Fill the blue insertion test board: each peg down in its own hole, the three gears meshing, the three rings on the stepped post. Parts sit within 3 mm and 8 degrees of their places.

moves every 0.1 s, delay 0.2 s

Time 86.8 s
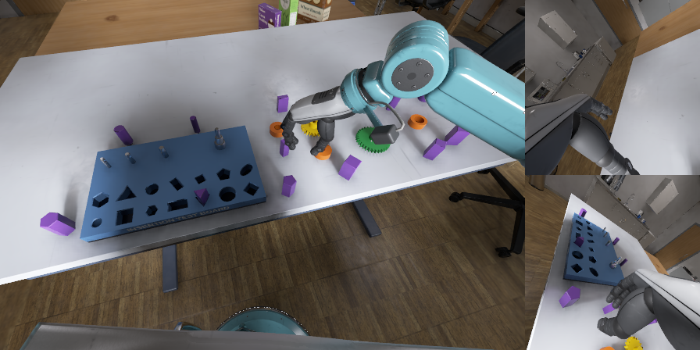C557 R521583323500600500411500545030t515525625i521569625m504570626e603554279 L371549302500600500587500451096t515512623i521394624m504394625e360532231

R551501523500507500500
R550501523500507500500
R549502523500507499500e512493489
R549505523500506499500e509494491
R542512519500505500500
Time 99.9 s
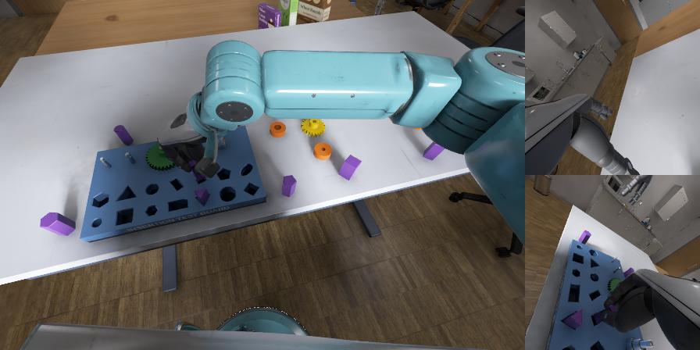C557 R463585310500600501408500539006t515537623i521556624m504561625e559538298 L371549302500600500587500451096t515512623i521394624m504394625e360532232

hold
R500500500500500500500
hold
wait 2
R500501500500502500500
R500502501500503500500
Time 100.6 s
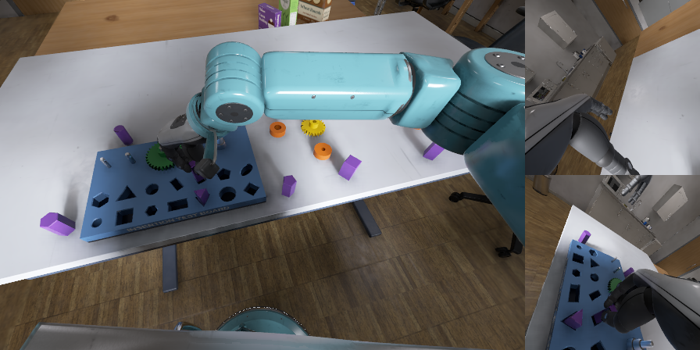C557 R463585310500600501408500539006t515537623i521556624m504561625e559539298 L371549302500600500587500451096t515512623i521394624m504394625e360532232

R500503501
R500503501500501500500
R500504500
R500505499
R500506499
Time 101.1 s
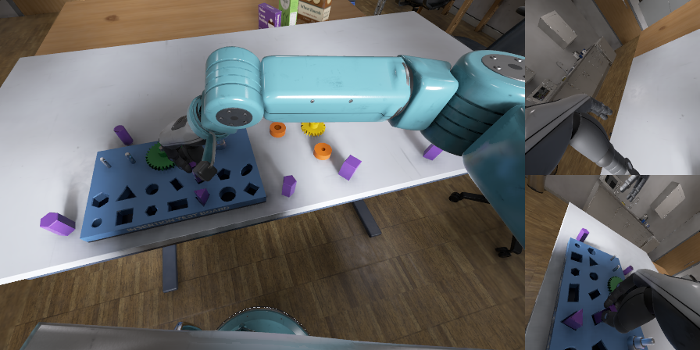C557 R463586310500600501409500542006t515537623i521556624m504561625e559539298 L371549302500600500587500451096t515512623i521394624m504394625e360532232

R500506500
R500507500
R500506500
R500506500t500513496m500490495
R500506500
